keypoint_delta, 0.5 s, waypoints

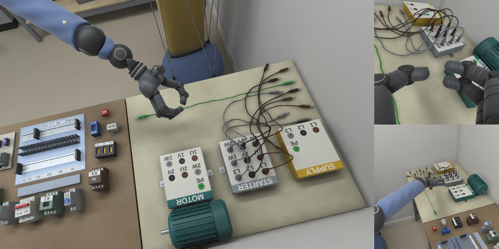R -78 687 360, 70 55 -45, -37 -26 -89, 22, tips 0 -23 158, 15 22 160, -15 22 160. Camera 846, -8 92 39, 100 9 0

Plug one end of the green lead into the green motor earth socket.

R428494517399587568430595569t500500500i500500500m500500500
